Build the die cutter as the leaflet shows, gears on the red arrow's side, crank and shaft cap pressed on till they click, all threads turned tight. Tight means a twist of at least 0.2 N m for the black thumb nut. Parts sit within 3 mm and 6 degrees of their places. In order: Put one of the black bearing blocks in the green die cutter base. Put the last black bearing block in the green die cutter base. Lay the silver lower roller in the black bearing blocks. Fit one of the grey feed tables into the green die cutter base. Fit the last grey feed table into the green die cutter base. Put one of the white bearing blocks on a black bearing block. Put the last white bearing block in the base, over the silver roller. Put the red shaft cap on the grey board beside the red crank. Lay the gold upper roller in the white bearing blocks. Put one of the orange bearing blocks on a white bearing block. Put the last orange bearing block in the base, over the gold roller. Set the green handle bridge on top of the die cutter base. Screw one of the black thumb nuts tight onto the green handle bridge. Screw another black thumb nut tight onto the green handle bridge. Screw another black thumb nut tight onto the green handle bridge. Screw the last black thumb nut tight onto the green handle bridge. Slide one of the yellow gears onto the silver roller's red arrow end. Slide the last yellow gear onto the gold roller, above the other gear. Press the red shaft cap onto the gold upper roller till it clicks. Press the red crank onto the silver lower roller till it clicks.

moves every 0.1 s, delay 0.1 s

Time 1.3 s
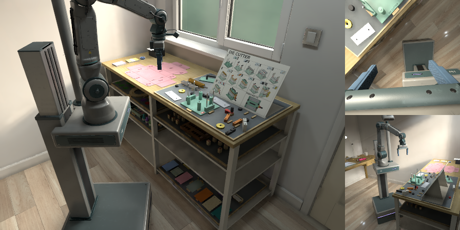C531 R485612554500600501499501400110e418522508

hold
R500497500
R500490500e500491500
R500482500e500482500
R500475500e500476500
R500474499e499477499
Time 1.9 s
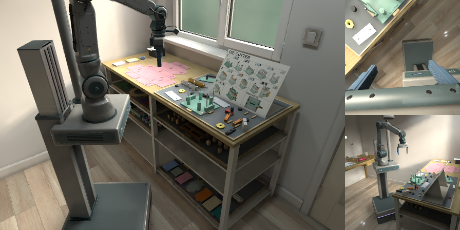C531 R485606554500600501499501400110e417519508

R500476500e499478500
R500482500e501479501
R500490500e502484501
R500497500
hold
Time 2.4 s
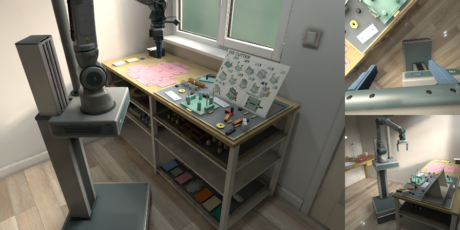C531 R485597554500600501499501400110e417508508

hold
hold
hold
B501500502
B503500510
B506500523
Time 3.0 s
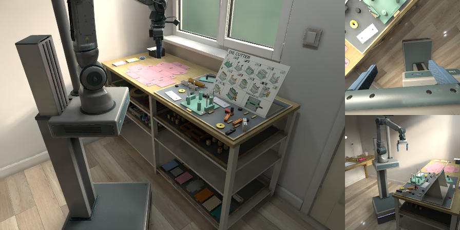C531 R485597555500600501499501400110e418508508

B509500538
R500500501 B513501551
B516501561
R500500501 B518501570
B520501575
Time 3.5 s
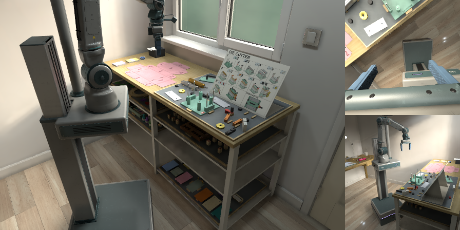C531 R482597568500600501515501401110e422508511

R499500500 B521502581
B522502583
B521502582
B520502577
B518502571
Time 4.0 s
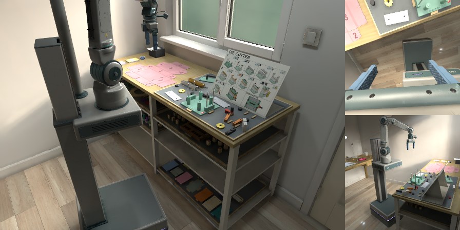C531 R471597591500600501542501409110e430508519

B517501563
B514501552
B511501540
B507501528
R500499499 B504500514
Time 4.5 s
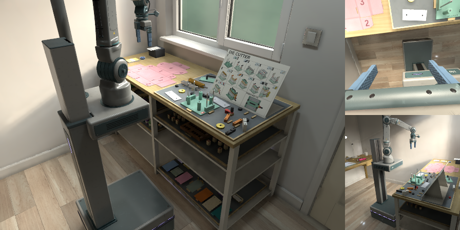C531 R461597604500600501559501419110e434508526

R501500499 B507500504
B519500500
B536500499
B549500499
B556500498
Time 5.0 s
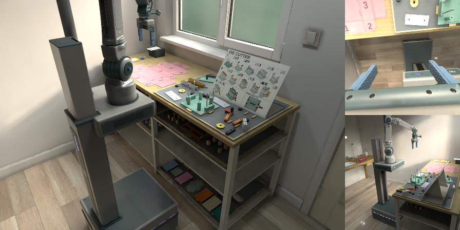C531 R467597610500600501560501420110e439508531

B555500499
B546500499
B532500500
hold
hold
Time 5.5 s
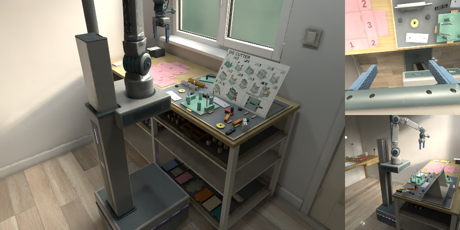C531 R486598625499600500560501420110e459508546

hold
hold
R502500501
hold
hold
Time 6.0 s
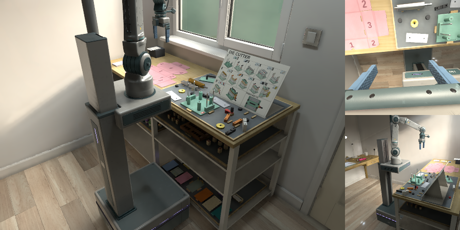C531 R485597624500600501560501420110e459508546

hold
hold
R504510503
R509522507
R515536512
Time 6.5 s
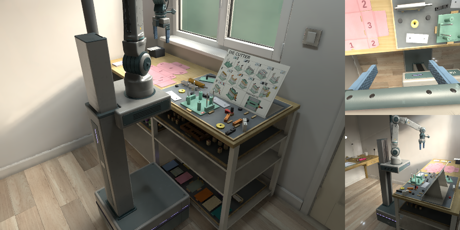C531 R486600625500600501560501420110e460508547

R519543516
R525540518500503499500
R532530519501507498500
R542513521501512497500
R550500522501516497500
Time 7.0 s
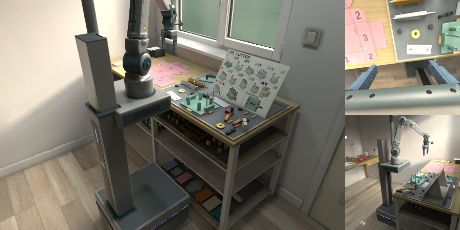C531 R499617633501600501555500416110e469511563

R554493523501519496500
R554492523501519496500
R553492523501519495500
R553492523501519495500
R553492523501519495500
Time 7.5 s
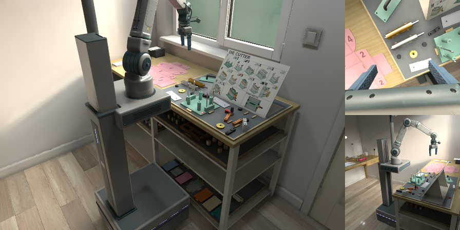C531 R526614643508600500525498403110e479517576

R553492522501519496500
R553492522501519496500
R554493523501519496500
R554493523501518495500
R553493522501518495500
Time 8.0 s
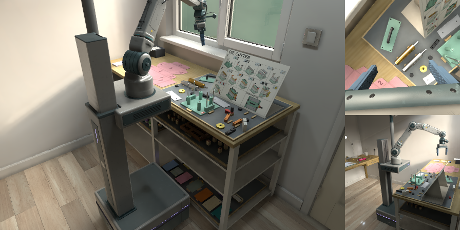C531 R554610654514599497492498400110e490528589

R551492521501518495500
R548493520501517496500
R538495516501513497500
R527496512501509498500
R514496506501505498500
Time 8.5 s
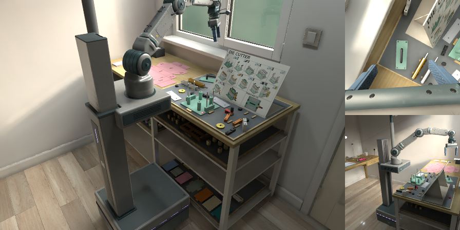C531 R577607662518598493465500406110e505547603

hold
hold
hold
hold
R497508492500501501495
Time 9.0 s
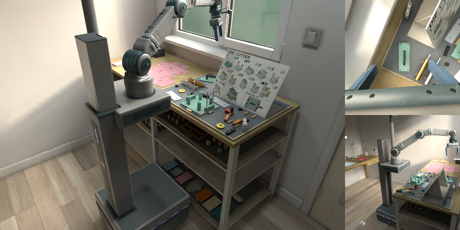C531 R579606663519598493462501408110e507552604

R493516482501503502484
R488526471502505502500
R485532465502506503490
R483537461502507503500
R484537460502507504489
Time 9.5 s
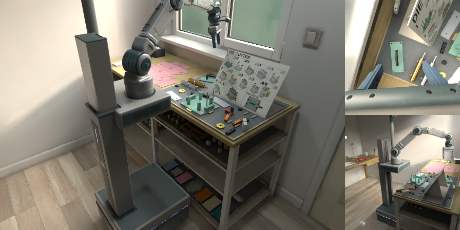C531 R574617651515599494455501411084e503542598

R483537459502507504500
R483538459502507504490
R483539460502507504500
R483538460501507504489
R483538460502507503500
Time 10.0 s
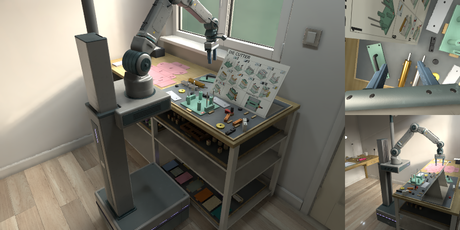C531 R565637631509600497444502417052e500533590

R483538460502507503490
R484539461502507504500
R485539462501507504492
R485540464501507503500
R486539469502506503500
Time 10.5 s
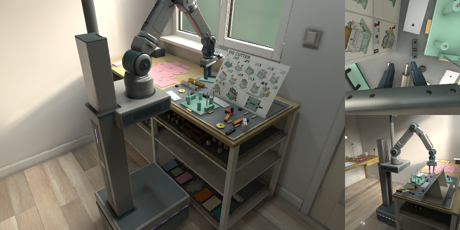C531 R556657612503600499434501425034e504532586

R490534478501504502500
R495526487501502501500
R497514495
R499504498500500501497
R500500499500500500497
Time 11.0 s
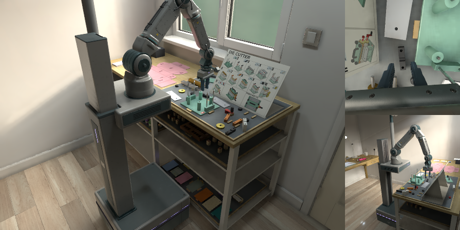C531 R552670604501600501430501428034e511537584

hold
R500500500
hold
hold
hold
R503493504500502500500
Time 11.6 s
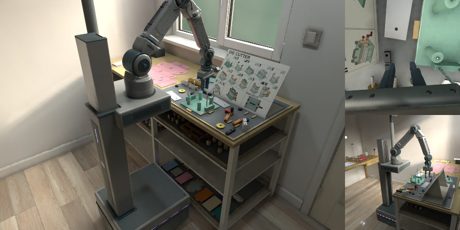C531 R552670604501600501430501428031e511537584

R506487510500503500500
R511488519500505500500
R514496524500507500500
R511507519500506500500
R506514510
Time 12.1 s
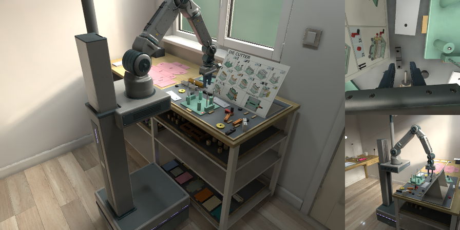C531 R557667612500600501425501434031e510538587

R501511503500501500500
hold
R500500500
hold
hold
hold
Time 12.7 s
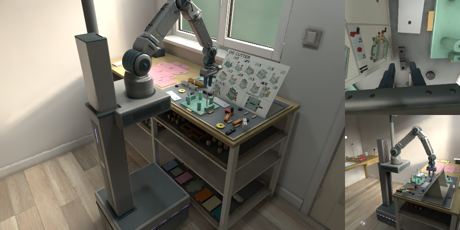C531 R558670613500600501424501435031e511541590

R500508500
R500517500
R500523500
R500521500
R500516500
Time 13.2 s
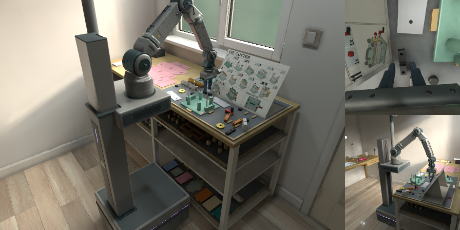C531 R558677613500600500424501435031e514545592

R500510500
R500505500
hold
hold
R500500500500500500469
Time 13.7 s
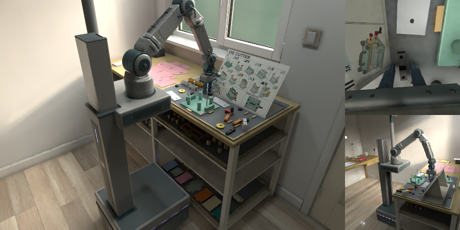C531 R558681613501600501424501435031e516548593

hold
hold
hold
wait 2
R500488500
R500475500
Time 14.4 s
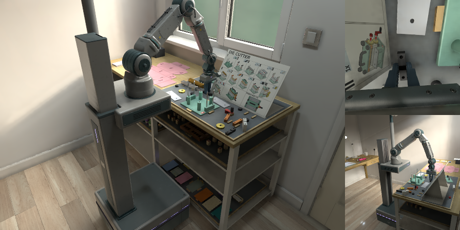C531 R558681613501600501424501435015e516548593

R500459500
R498452498500497500500
R493449493500488501500
R485452486500477501500
R479460479500466500500
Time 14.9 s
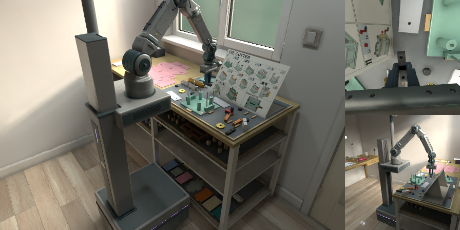C531 R557661612500600501428501430015e507535586

R474469475500460500500
R472477474499457500500
R472482474499456501500
R472486474499456501500
R472488474500456501500
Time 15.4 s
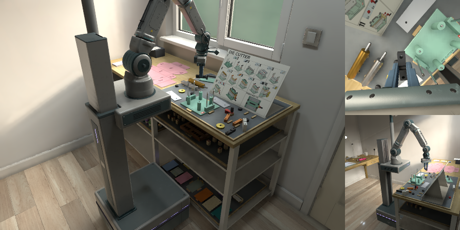C531 R543646601500600501488501401015e496521570

R473491474500457500500
R475496476500461500500
R482503483500471500500
R489509489500481501500
R495508495500491500500
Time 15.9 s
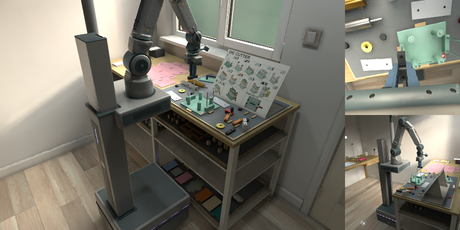C531 R530643589500600501554500416015e489514558

hold
R499500500500500500500
hold
hold
R501501500
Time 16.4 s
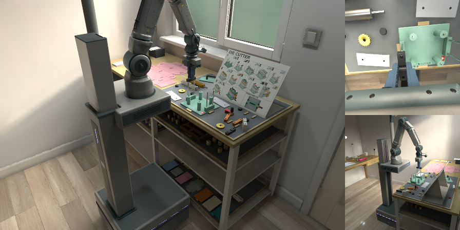C531 R529645588500600501560501420015e489515558

R501503500
R501506500
R501506500500500499500
R500506500
R500506500
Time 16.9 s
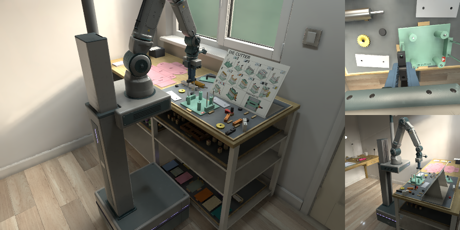C531 R529647588500600501560500420015e491515559

R500506500
R500506500
hold
R500500500
hold
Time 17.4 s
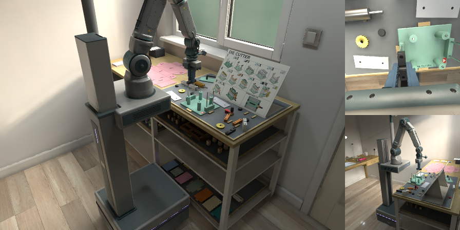C531 R529649588501600501560500420015e493516560

hold
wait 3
R500501499500501500500
R500502499
hold
R501502500
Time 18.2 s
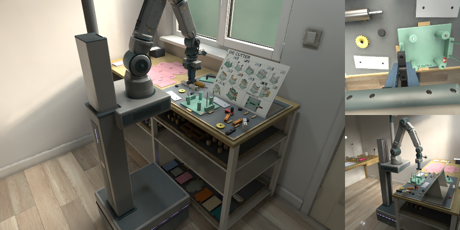C531 R529649588501600501560500420015e493516560

hold
R500502500
hold
R499502500
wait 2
R499502499
hold
R500502499
hold
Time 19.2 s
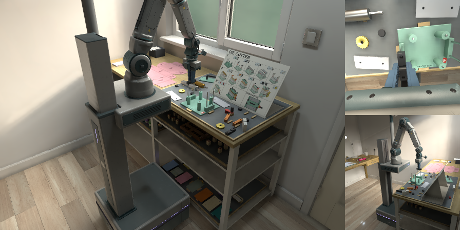C531 R529649588501600501560500420015e492516560

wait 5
R501502499
R501502500
hold
R500502501
hold
R499502501
R499502500
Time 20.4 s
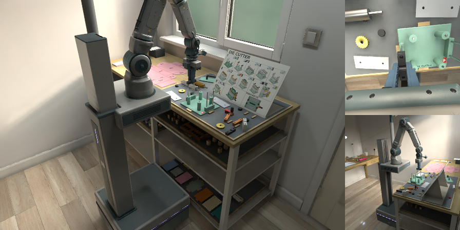C531 R529649588501600501560500420015e492516560

R499502499
R500501498
hold
R501500498
R502500499
hold
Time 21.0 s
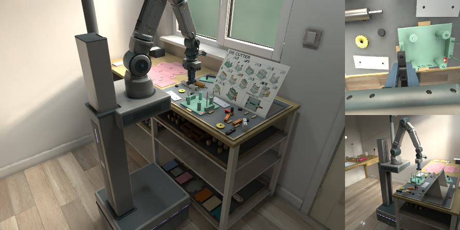C531 R529650588501600501560500420015e493516560

R501500500
hold
hold
R500508500
R500517500
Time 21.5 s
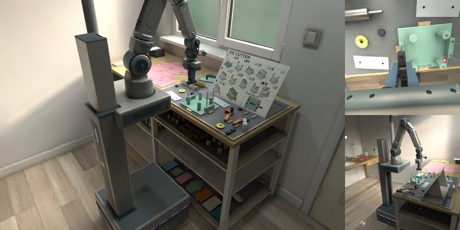C531 R529650588501600501560500420015e493516560

R500526500
R500530500
R500532499
R500531499
R500526499500500499500
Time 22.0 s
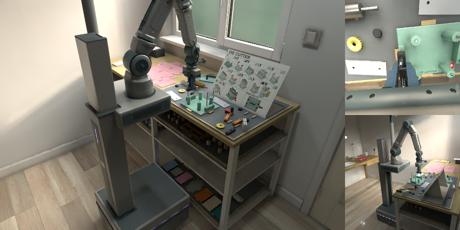C531 R529662588501600500560500420015e503523567

R500520500
R500511500
R500504500500500500510
R500501499500500500509
hold
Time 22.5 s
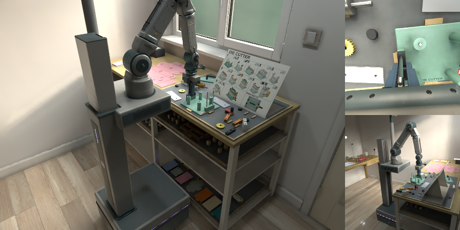C531 R529671588502600500560499420025e508529573

hold
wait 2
R500489500
R500477500
R500461500
R501453498
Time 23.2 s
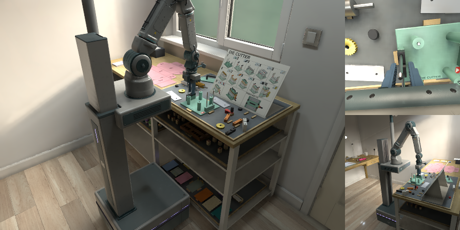C531 R530668588502600500560499420024e505526570

R508454487
R515463474
R522479462500499501500
R526492455500499501503
R528500452
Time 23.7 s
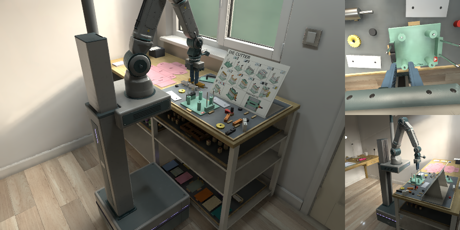C531 R534647579502600501560500420024e492515555

R529501451499499500500
R528501451
R528501451
R528501451500499500500
R528501452500499500503
